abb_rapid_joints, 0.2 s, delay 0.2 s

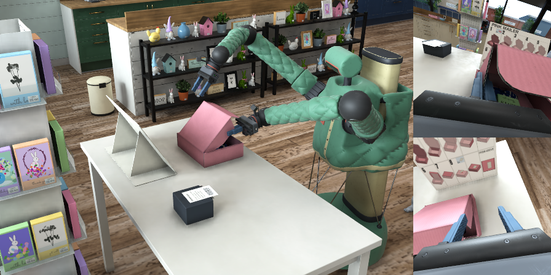R joints 135 35 -113 102 -85 63 53, 825 -84 238, 61 15 -78, 24 -97 0, 70. L joints 134 43 -129 131 -152 85 114, 761 208 133, 95 26 -14, 27 -96 2, 2. Torso joints 330. Base. Camera 1308 1930 954, -23 -88 -42, -97 26 -2
T_ROB_R: MoveAbsJ [134.9,35.3,-112.6,102.1,-84.7,62.9,53.3], vmax, fine, tool0;
T_ROB_R: g_MoveTo 70.1;
T_ROB_L: MoveAbsJ [134.2,42.6,-129.0,131.1,-152.4,85.5,114.4], vmax, fine, tool0;
T_ROB_L: g_MoveTo 2.2;
Set_torso [330.0];
Set_base [0.0,0.0,0.0];

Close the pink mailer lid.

T_ROB_R: MoveAbsJ [129.0,22.2,-109.8,84.1,-67.4,77.0,43.4], vmax, fine, tool0;
T_ROB_L: MoveAbsJ [134.2,42.7,-128.9,131.2,-152.6,85.4,114.6], vmax, fine, tool0;
T_ROB_L: g_MoveTo 0.0;
Set_base [0.0,0.1,0.0];
